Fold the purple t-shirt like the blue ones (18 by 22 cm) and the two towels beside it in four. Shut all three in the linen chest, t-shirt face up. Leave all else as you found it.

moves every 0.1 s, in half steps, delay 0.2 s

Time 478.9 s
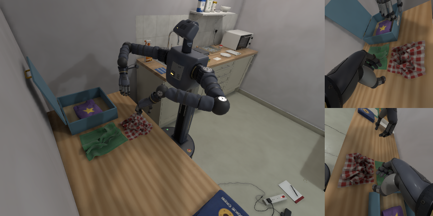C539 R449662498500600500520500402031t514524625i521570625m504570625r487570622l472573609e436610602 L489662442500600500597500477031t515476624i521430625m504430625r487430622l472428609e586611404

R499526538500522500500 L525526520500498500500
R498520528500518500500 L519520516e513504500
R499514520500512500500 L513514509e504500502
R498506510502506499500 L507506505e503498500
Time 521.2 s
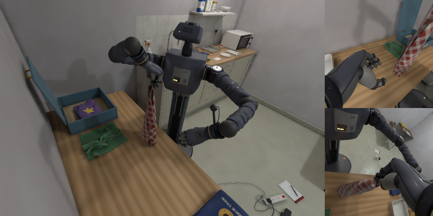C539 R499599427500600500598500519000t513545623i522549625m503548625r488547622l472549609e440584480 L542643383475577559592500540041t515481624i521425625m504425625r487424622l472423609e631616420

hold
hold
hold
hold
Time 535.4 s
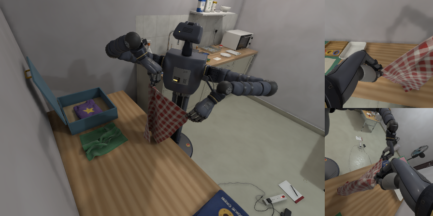C539 R499597427500600500596500471000t514545623i522550626m503547626r488547622l472549609e434581490 L548627402453585524546500589000t515458624i522449626m505454625r487454622l472451609e659597437

R499500498500508500500 L509468498498502494500e497480503
R497500497500510500500 L507468499498500494500e497482503
R498500494500510500500 L508466501496500493500
R498500494500508500500 L507466499496502493500
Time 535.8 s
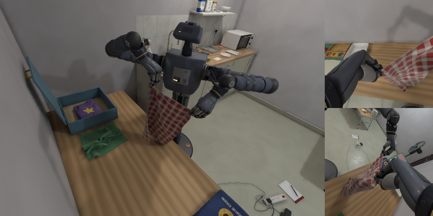C539 R499597427500600500593500464000t514545623i522550626m503547626r488547622l472549609e433580491 L551620402458588522547500589000t515458624i522449626m505454625r487454622l472451609e658593438

R498500494500508500500 L506466498498502494500
R496502493500510500500 L506468498495502494500
R496502493500510500500 L507468499495502494500
R495500494500510500500 L507466499496500493500
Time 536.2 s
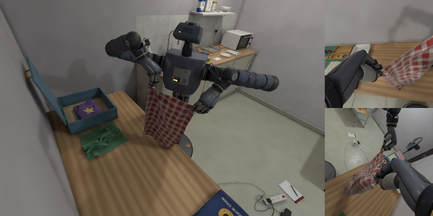C539 R498597425500600500590500457000t514545623i522551626m503547626r488547622l472549609e433580491 L552612401463591520547500588000t515458624i522449626m505454625r487454622l472451609e657589438

R493500492500512500500 L506466495496500493500
R492502488500514500500 L505470493495502491500
R493502485500514500500 L503474492495502491500
R491502481500516500500 L500478487496502493500
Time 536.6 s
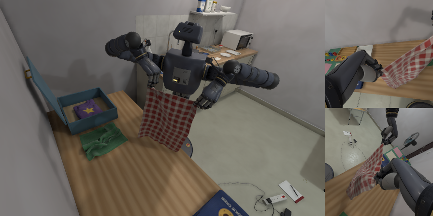C539 R497597423500600500587500450000t514545623i522551626m503548626r488547622l472549609e433580492 L554605401469593517548500588000t515458624i522449626m505454625r487454622l472451609e654585437

R489504478498518501500e501492504 L500482484496504493500
R489506478498516501500e501492504 L497486484496504493500
R489504481500514500500e502496499 L497488484498502494500
R490502485500510500500e502498499 L497492487497502497500
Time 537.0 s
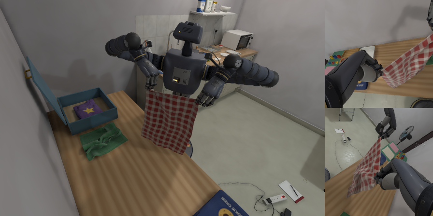C539 R496598419500600500580500440000t514545623i522551626m503549627r488547622l472549609e433578492 L554600398475596515550500586000t515457624i522449626m505454625r487454622l472451609e650582436

R492502488500508500500 L499496490497502497500
R495502494
L503498497
hold
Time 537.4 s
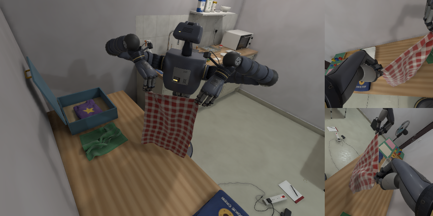C539 R495598416501600500576500435000t514546623i522551626m503549627r488547622l472549609e434578491 L553599396478596514552500586000t515457624i522449626m505454625r487454622l472451609e648581435

hold
hold
hold
hold
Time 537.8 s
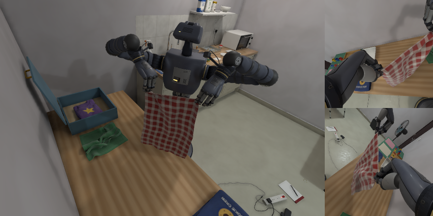C539 R495599416501600500576499435000t514546623i522551626m503549627r488547622l472549609e434578491 L553599396478597514552500586000t515457624i522449626m505454625r487454622l472451609e648580435

hold
hold
hold
hold
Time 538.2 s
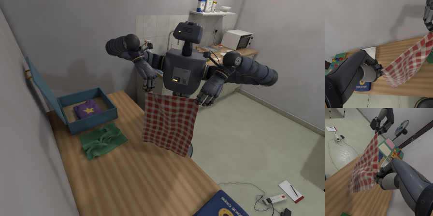C539 R495599416501600500576499435000t514546623i522551626m503549627r488547622l472549609e434578491 L553599396478597514552500586000t515457624i522449626m505454625r487454622l472451609e648580435

hold
hold
hold
hold
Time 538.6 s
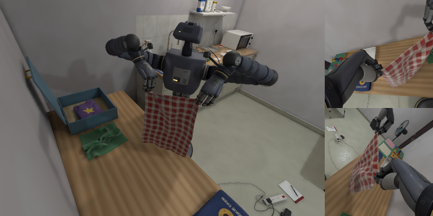C539 R495599416501600500576499435000t514546623i522551626m503549627r488547622l472549609e434578491 L553599396478597514552500586000t515457624i522449626m505454625r487454622l472451609e648580435

hold
hold
hold
hold
hold
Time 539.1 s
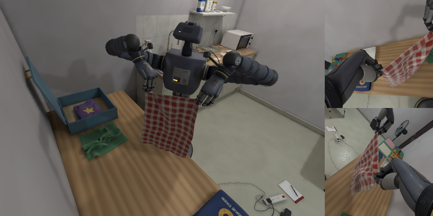C539 R495599416501600500576499435000t514546623i522551626m503549627r488547622l472549609e434578491 L553599396478597514552500586000t515457624i522449626m505454625r487454622l472451609e648580435

hold
hold
hold
hold
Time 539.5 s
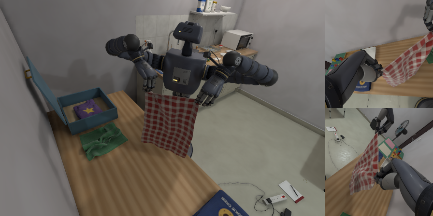C539 R495599416501600500576499435000t514546623i522551626m503549627r488547622l472549609e434578491 L553599396478597514552500586000t515457624i522449626m505454625r487454622l472451609e648580435

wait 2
R492500494498502501500 L499502493498500501500
R487500485497504503500 L494502484496500501500
R483502475495504504500 L488502474496498501500
R480504467494504502500 L483502465494498502500e485494492
R477504464493506501500 L481504463493500504500
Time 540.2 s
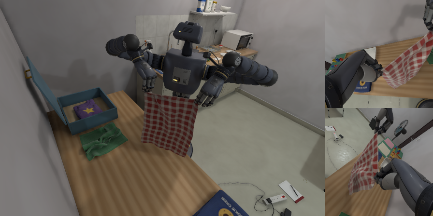C539 R494598414500600499575499434000t514546623i522551626m503549627r488547622l472549609e434578491 L552599394477597512552501586000t515457624i522449626m505454625r487454622l472451609e648580434

R478504466493506504500 L481502463491500502500
R480504465493506504500 L481504463493500501500
R480504465493506504500 L481504463493500504500
R480506465493504504500 L483506465493500504500
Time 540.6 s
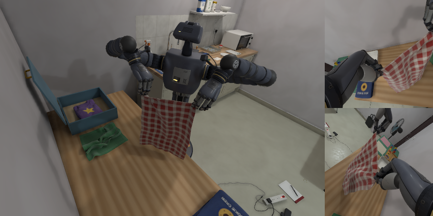C539 R490599406498600494573497432000t514546623i522551626m503549627r488547622l472549609e435579489 L547599387476597507551506586000t515457624i522449626m505454625r487454622l472451609e643580432

R480506465491504502500e506500492 L483506465493500504500
R478506466491506502500 L480506465493500504500
R478504466493506504500 L480506465491498502500
R478506466493504504500 L480508465491498502500e482500492
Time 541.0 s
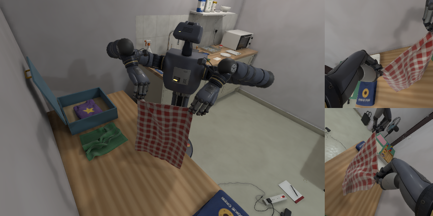C539 R486600398497599488571494430000t514546623i522551626m503549627r488547622l472549609e437580486 L543600379474597503552512585000t515457624i522449626m505454625r487454622l472451609e639581429

R480508465491504502500 L481508463493500504500e482500492
R480508465491502502500 L483506465493500504500
R480506465493502504500 L483508465491500502500
R478508466494502502500 L483508465491500502500
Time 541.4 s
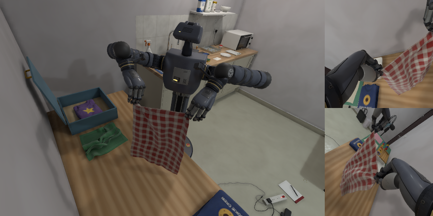C539 R481601390494598483569491428000t514546623i522551626m503549627r488547622l472549609e438581484 L538601371472596497551517584000t515457624i522449626m505454625r487454622l472451609e634581427

R478508466493500501500 L481508463493500504500
R480508465491500502500 L481510463493500504500
R478510466493500504500 L483512465493500504500
R478512466493500504500 L484512466493500504500
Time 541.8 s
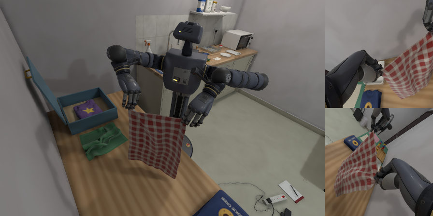C539 R476603381493597477569488429000t514546623i522551626m503549626r488547622l472549609e441584479 L533603362470595491551523583000t515457624i522449626m505454625r487454622l472451609e628583423

R481516466491502505500e509508489 L484516466491498502500
R484522472488502505500e500510497 L487522469490498504500e489508494
R486526481490500504500e493516501 L489528478488500505500
R491534489493500501500e489518502 L495534488
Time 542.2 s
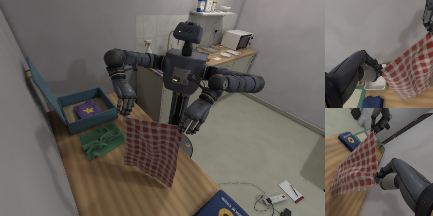C539 R473606375491596473569486429000t514546623i522551626m503549626r488547622l472549609e443586477 L530605355469594487550528582000t515457624i522449626m505453625r487454622l472451609e625585422

R496540498 L500540497
R502538509500502500500 L505540506500500500500
R504536517503502500500 L509536516503500500500
R507532526504500499500 L511528525504500499500
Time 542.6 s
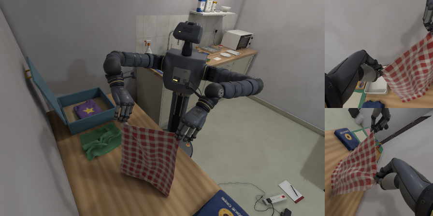C539 R471613372490594468570484430000t514546623i522551626m503549626r488547622l472549609e441589477 L528613352467593482550533580000t515457624i522449626m505454625r487454622l472451609e625587421

R508526530504500499500 L512526529504500499500
R509526532504500499500 L511526531504500499500
R508528530504500499500 L512528529506500498500
R508528530506500498500 L512530529506500498500
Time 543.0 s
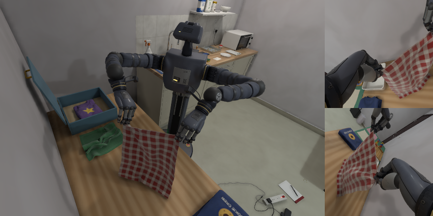C539 R473620377490595471569485429000t514546623i522551626m503549626r488547622l472549609e436592481 L530620358468593485550530581000t515457624i522449626m505453625r487454622l472451609e630590422

R509528529506502498500 L512528529506500498500
R508528530506502498500 L512528529506500498500e517500507
R509528532506500498500e488500516 L512526529506500498500
R509528532507500499500 L512526529507500499500
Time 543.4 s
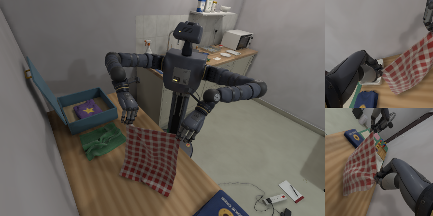C539 R475625383491596474569487429000t514546623i522551626m503549626r488547622l472549609e433594484 L532626364469594488550527582000t515457624i522449626m505453625r487454622l472451609e633592422

R508526530 L512528529
R508528530504500499500 L512528529506500498500
R508528530506500498500 L512526529506500498500
R508528530506502498500 L511526531506500498500
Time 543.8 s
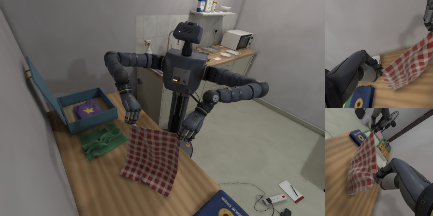C539 R477631390492597477569489429000t514546623i522551626m503549627r488547622l472549609e430594488 L534632370470595491550523583000t515457624i522449626m505453625r487454622l472451609e637593424

R508528530506502498500 L511528531506500498500
R509528532507500499500 L512528529506500498500
R508528530507500499500 L512528529506500498500
R509528529506500498500 L512528529506500498500
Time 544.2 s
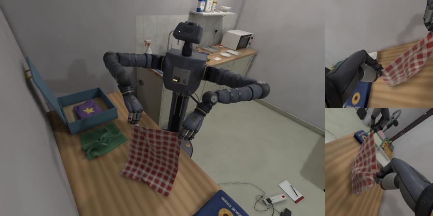C539 R479637396494598481569490428000t514546623i522551626m503549627r488547622l472549609e428596491 L536638377472596495551519584000t515457624i522449626m505453625r487454622l472451609e640594425

R511528531506500498500 L512528529507500499500
R509528532506502498500e492502515 L512528529e514504507
R508528530506502498500e492500515 L512528529506500498500
R508528530506500498500 L512526529506502498500
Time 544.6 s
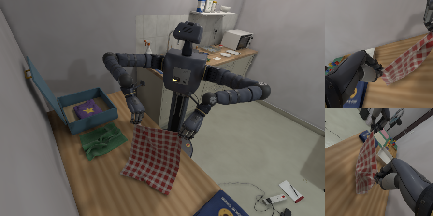C539 R482643403495599486569493428000t514546623i522551626m503549627r488547622l472549609e426598494 L539644383473596500551514585000t515457624i522449626m505453625r487454622l472451609e642597426

R508530530506500498500 L512528529506502498500
R508530530506500498500 L512530529506500498500
R509528532504500499500 L512528529506500498500
R509526532504500499500 L511526531504500499500
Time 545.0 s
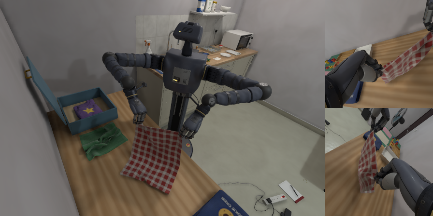C539 R484650409497599489569494427000t513546623i522551626m503549627r488547622l472549609e424599497 L541650390474597503552511585000t515457624i522449626m505453625r487454622l472451609e645598427

R509528532504500499500 L512526532504500499500
R509528532504502499500 L513528531504500499500
R508528530504502499500 L512528529504500499500
R509528529504500499500 L512528529504500499500
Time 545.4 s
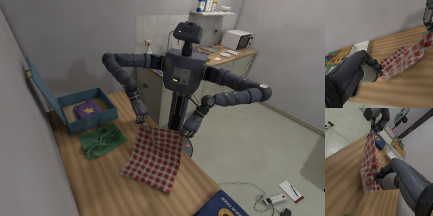C539 R486656417498600493569496428000t513546623i522551626m503549627r488547622l472549609e422602500 L544656397476597507551507586000t515457624i522449626m505453625r487454622l472451609e648601428

R509528532504500499500e495502512 L512528529504500499500
R509528532504500499500 L511526531e507506505
R509526532504500499500 L512526532503500497500
R509528532504500499500 L513528531504500499500
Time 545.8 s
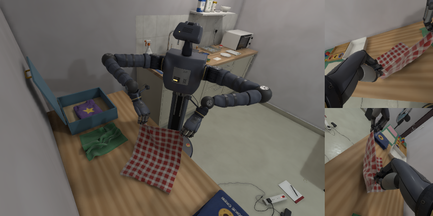C539 R488662422499600495569497427000t513546623i522551626m503549627r488547622l472549609e421603502 L546662403476597509551505586000t515457624i522449626m505453625r487454622l472451609e650604429

R509528532504502499500 L512528529504500499500
R509524529504502499500 L511524528504500499500
R507520526m503485491 L509522526
R504516520503500500500 L507516518502500499500
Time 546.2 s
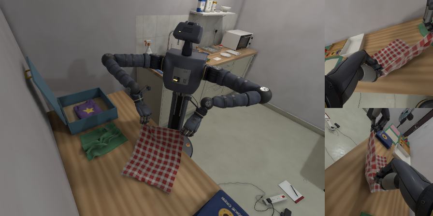C539 R491667429500600498568499427000t513546623i522551626m503549627r488547622l472549609e420604504 L548667409477597511551502586000t515457624i522449626m505453625r487454622l472451609e651606430

R503512513 L506510513
R501506507 L504506507502500499500
hold
hold
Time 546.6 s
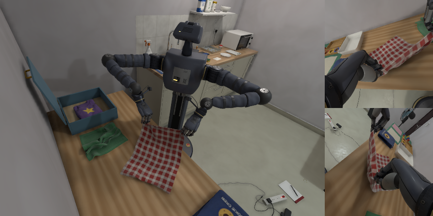C539 R492671433500600499568500427000t513546623i522551626m503549627r488547622l472549609e420606505 L549671414478597512551501586000t515457624i522449626m505453625r487454622l472451609e652608431

hold
hold
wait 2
R499510498 L502508496
R499518496 L503518495
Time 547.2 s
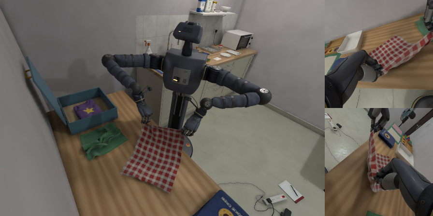C539 R492671433500600500568500427000t513546623i522551626m503549627r488547622l472549609e420606505 L549671414478597513551500586000t515457624i522449626m505453625r487454622l472451609e652608431

R500522494 L503522495
R500520494 L502520493
R500512497
hold
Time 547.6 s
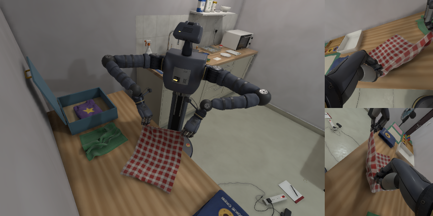C539 R492675432500600500569500427000t513546623i522551626m503549627r488547622l472549609e420608504 L550675413478597513551500586000t515457624i522449626m505453625r487454622l472451609e652610430

L501500502
hold
hold
B506500500
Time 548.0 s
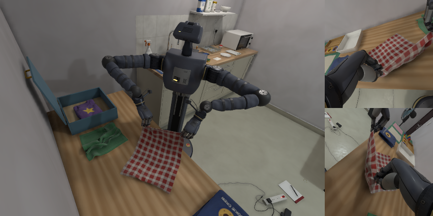C539 R492675432500600500569500427000t513546623i522551626m503549627r488547622l472549609e420608503 L550676413478597513551500586000t515457624i522449626m505453625r487454622l472451609e652610430

B520500500
B533500500
B538500500
B533500500
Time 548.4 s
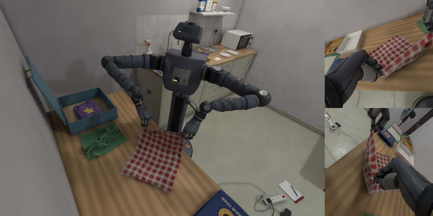C539 R491675428500600499568499427000t513546623i522551626m503549627r488547622l472549609e419608500 L548675409478597512551501586000t515457624i522449626m505453625r487454622l472451609e651610427

B519500500
hold
hold
hold
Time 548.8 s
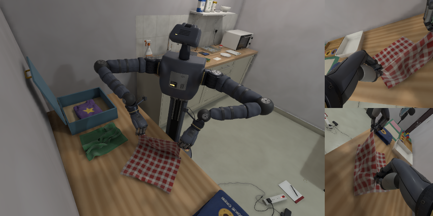C539 R486677413500600501568500427000t513546623i522551626m503549627r488547622l472549609e415608487 L543677394478597514551499586000t515457624i522449626m505453625r487454622l472451609e646610414

hold
hold
hold
hold
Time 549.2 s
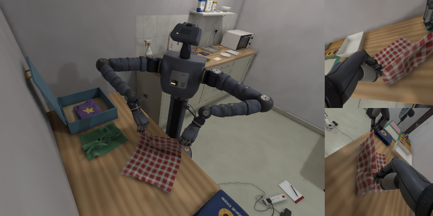C539 R487675416500600499568500427000t513546623i522551626m503549627r488547622l472549609e415608488 L544676397478597513551500586000t515457624i522449626m505453625r487454622l472451609e646610414

hold
R501498507
R500500500 L500500500
R499502496 L499502496
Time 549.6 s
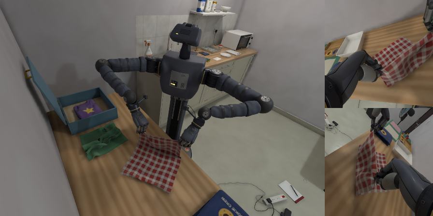C539 R487675416500600499568500427000t513546623i522551626m503549627r488547622l472549609e415608488 L544675397478597513551500586000t515457624i522449626m505453625r487454622l472451609e646610414

R496498490 L498498491
R495494485 L497494484
R493492477 L496490474
R491492468 L493490464
